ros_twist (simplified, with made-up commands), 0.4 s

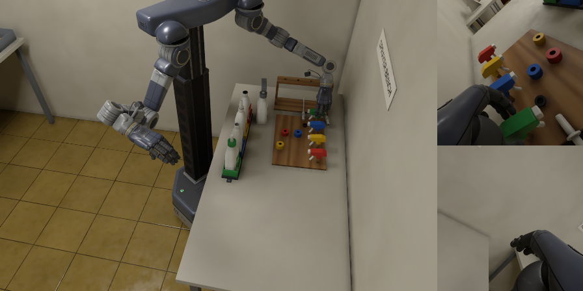R 382 -501 412, 39 14 -91, 85 31 42, 96, tips 15 -12 123, 21 106 124, 4 106 125, -13 107 122, -28 104 102. L 391 442 86, 0 0 -100, -57 82 0, 39, tips 15 -20 124, 23 -73 125, 6 -74 126, -10 -40 66, -22 -39 60. Base. Camera 1171 -918 1331, -54 46 -71, 66 75 -3

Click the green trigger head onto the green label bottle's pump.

right_twist: {linear: {x: 0.000, y: 0.000, z: 0.000}, angular: {x: 0.00, y: 0.00, z: 0.00}}
right_gripper: {position: 0.096}
right_thumb: {thumb_x: 0.000, thumb_y: 0.000, thumb_z: 0.000}
right_index: {index_x: 0.000, index_y: 0.000, index_z: 0.000}
right_middle: {middle_x: 0.000, middle_y: 0.000, middle_z: 0.000}
right_ring: {ring_x: 0.000, ring_y: 0.000, ring_z: 0.000}
right_little: {little_x: 0.000, little_y: 0.000, little_z: 0.000}
left_twist: {linear: {x: 0.000, y: 0.000, z: 0.000}, angular: {x: 0.00, y: 0.00, z: 0.00}}
left_gripper: {position: 0.016}
left_thumb: {thumb_x: 0.000, thumb_y: -0.030, thumb_z: 0.000}
left_index: {index_x: 0.000, index_y: 0.029, index_z: 0.000}
left_middle: {middle_x: 0.000, middle_y: 0.033, middle_z: 0.000}
left_ring: {ring_x: 0.000, ring_y: 0.000, ring_z: 0.000}
left_little: {little_x: 0.000, little_y: 0.000, little_z: 0.000}
cmd_vel: {linear: {x: 0.000, y: 0.000}, angular: {z: 0.000}}
